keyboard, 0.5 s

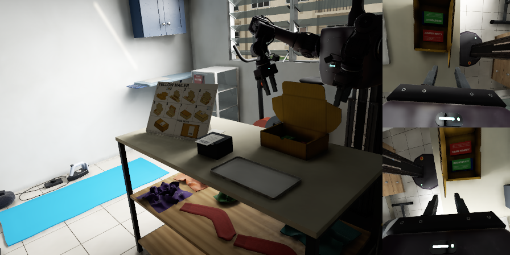R 357 310 1357, 25 96 -14, -80 12 -59, 40. L 550 310 1084, -7 96 26, 82 -9 57, 43. Base. Camera 1337, -3 32 95, 100 9 0

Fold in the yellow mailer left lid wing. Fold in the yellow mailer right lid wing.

L> d4 f2 w6 i1 q1 l1 x3
